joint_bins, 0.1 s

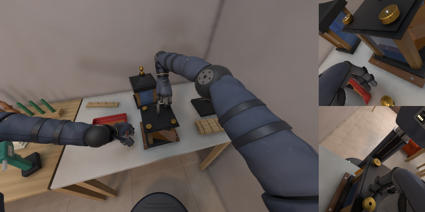R joints 102 -11 -140 28 156 -113 -157, 563 -39 186, 0 0 -100, -99 -12 0, 20, tips 14 28 124, 23 63 126, 6 64 125, -10 41 60, -22 40 54. L joints 96 56 -122 139 32 -62 87, 410 161 78, 0 0 -100, -97 26 0, 40, tips 15 -20 124, 24 -74 126, 6 -74 125, -10 -40 66, -22 -39 59. Torso joints 695. Base. Head 0 45. Camera 132 0 589, 71 0 -70, 0 -100 0

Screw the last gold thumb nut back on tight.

128 128 128 128 128 128 128 13 127 127 128 128 128 128 128 128 128 128 128 130 128 128 128 128 128 128 128 128 128 128 105 128 128 128 128 128 128 128 128 128 128 128 128 128 128 128 128 128 128 128 128 128
